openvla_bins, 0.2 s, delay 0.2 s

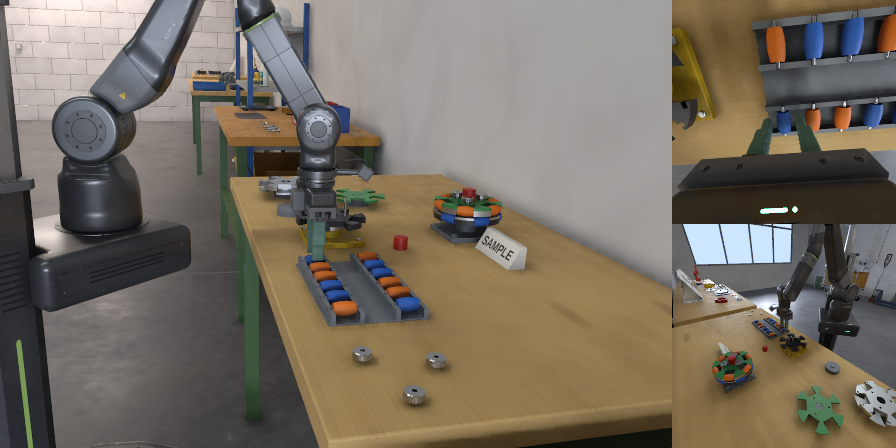R -38 47 1123, -3 96 27, 23 27 -93, 34. Base. Camera 388, 3 -96 -27

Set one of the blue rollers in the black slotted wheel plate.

127 131 129 128 128 128 80 128 128 128
